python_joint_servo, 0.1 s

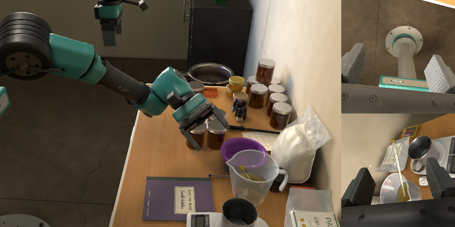R joints -13 71 70 -105 76 -15, 875 -140 244, 55 -77 -31, -77 -34 -54, 81. L joints -16 26 106 -23 56 30, 578 197 368, 0 0 -100, 0 -100 0, 94. Camera 788 -793 753, -2 82 -57, 100 3 2
right.servo_j([-0.228, 1.232, 1.219, -1.838, 1.327, -0.264])
right.gripper.move(0.081)
left.servo_j([-0.274, 0.447, 1.852, -0.406, 0.982, 0.525])
left.gripper.move(0.094)

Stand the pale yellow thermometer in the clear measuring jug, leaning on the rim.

right.servo_j([-0.259, 1.183, 1.311, -1.817, 1.357, -0.226])
right.gripper.move(0.086)
left.servo_j([-0.274, 0.446, 1.852, -0.407, 0.981, 0.525])
